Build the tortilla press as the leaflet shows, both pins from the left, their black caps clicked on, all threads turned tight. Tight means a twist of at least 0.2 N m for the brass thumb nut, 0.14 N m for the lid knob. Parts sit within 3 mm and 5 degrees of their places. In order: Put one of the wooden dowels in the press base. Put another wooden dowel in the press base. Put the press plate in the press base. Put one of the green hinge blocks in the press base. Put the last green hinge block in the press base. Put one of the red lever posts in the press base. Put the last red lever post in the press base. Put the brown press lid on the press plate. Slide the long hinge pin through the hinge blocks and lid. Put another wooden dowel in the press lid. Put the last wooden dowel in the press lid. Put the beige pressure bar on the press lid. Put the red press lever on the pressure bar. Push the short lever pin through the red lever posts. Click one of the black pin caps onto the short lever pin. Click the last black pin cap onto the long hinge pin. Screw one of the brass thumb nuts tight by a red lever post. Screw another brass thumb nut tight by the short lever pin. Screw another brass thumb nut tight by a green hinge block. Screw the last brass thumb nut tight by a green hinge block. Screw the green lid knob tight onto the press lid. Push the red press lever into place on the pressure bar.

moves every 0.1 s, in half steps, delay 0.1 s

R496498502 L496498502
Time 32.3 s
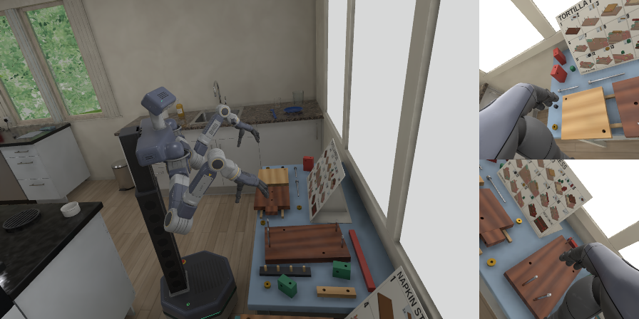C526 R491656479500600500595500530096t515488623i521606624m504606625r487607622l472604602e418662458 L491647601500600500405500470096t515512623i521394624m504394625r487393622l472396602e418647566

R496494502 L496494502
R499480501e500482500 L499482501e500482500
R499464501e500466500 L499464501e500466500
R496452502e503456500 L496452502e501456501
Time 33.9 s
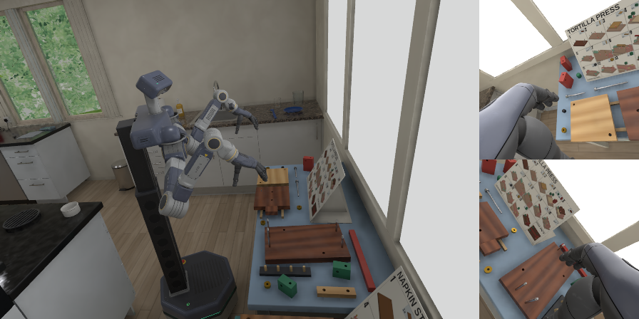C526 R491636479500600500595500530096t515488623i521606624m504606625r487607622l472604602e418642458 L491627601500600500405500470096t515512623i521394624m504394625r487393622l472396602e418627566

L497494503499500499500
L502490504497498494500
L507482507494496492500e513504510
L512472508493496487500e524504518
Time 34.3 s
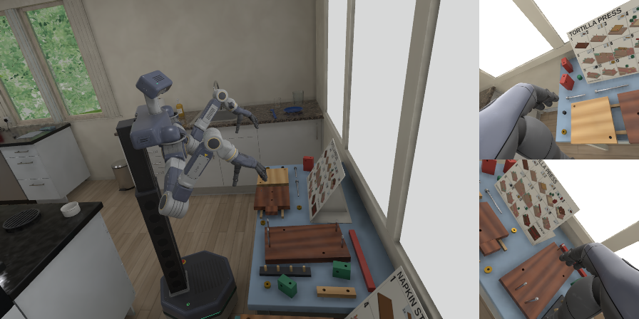C526 R491636479500600500595500530096t515488623i521606624m504606625r487607622l472604602e418642458 L492625602503600498405502469096t515512623i521394624m504394625r487393622l472396602e419627567

L516464512488494483500e527504521
L517456514487492479500e529506525
L519446515485492475500e532506528
L519438515482494472500e538508536
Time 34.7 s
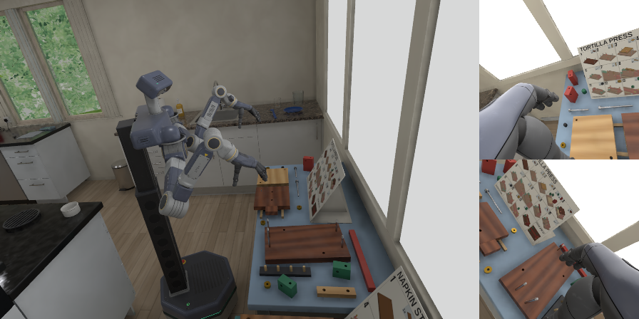C526 R491636479500600500595500530096t515488623i521606624m504606625r487607622l472604602e418642458 L497617603515598491407511464096t515512623i521394624m504394625r487393622l472396602e423628570

L517430514481496471500e544508544
L516426512482498469500e545512551
L510426510484498468500e544512556
L504424504485502469500e544510561
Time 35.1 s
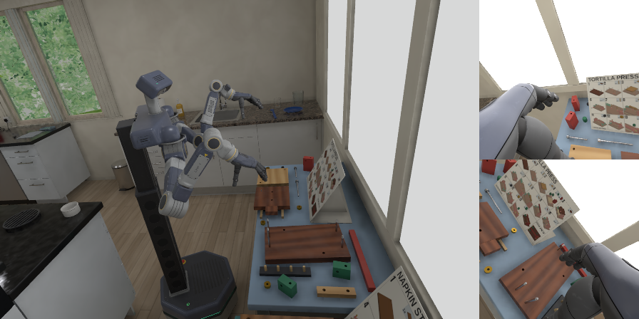C526 R491636479500600500595500530096t515488623i521606624m504606625r487607622l472604602e418642458 L502602605537590479413526459096t515512623i521394624m504394625r487393622l472396602e433630580

L500424497487506471500e543510565
L493432490488510472500e541510575
L487444485492512476500e539512584
L484458479495514482500e535512591
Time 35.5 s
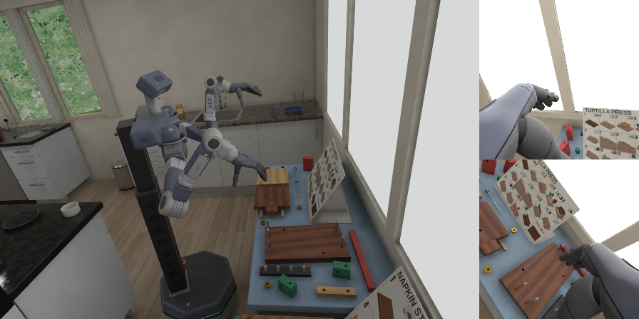C526 R491636479500600500595500530096t515488623i521606624m504606625r487607622l472604602e418642458 L503586603554578469418541460096t515512623i521394624m504394625r487393622l472396602e442632594

L480474475498518487500e529508597
L477490478501520493500e524506603
L476506485506518497500e517502610
L476516499510516501500e509496619
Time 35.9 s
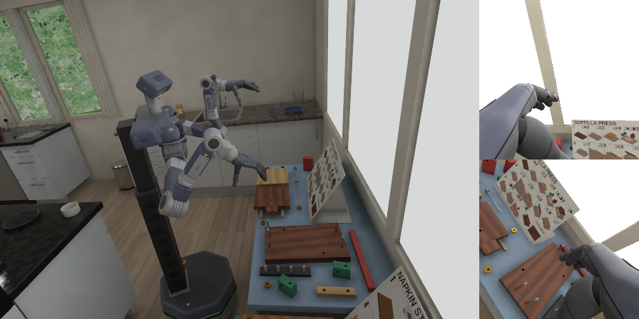C526 R491636479500600500595500530096t515488623i521606624m504606625r487607622l472604602e418642458 L499582598555575463417548472096t515512623i521394624m504394625r487393622l472396602e450633621

L476520513514512502500e500488622
L478522529517508505500e492480619
L478524540520506505500e482476618
L477524550521504507500e472472614
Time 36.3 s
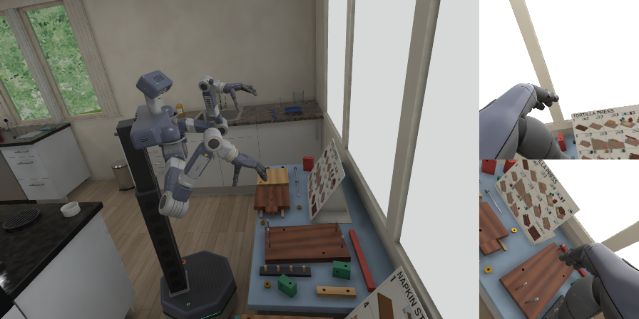C526 R491636479500600500595500530096t515488623i521606624m504606625r487607622l472604602e418642458 L495587602551580468414548483096t515512623i521394624m504394625r487393622l472396602e450631641

L479530554520500508500e462472610
L477536556520498511500e454472603
L475546559520498516500e447472596
L472550559517498519500e441474588
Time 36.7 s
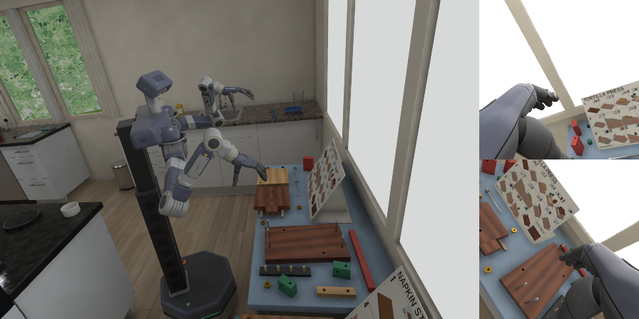C526 R491636479500600500595500530096t515488623i521606624m504606625r487607622l472604602e418642458 L491595614545587482411544490096t515512623i521394624m504394625r487393622l472396602e442625665

L472554559515496522500e438476579
L469556559513494524500e437476569
L466556556510492524500e436478561
L463554553508492524500e436478552
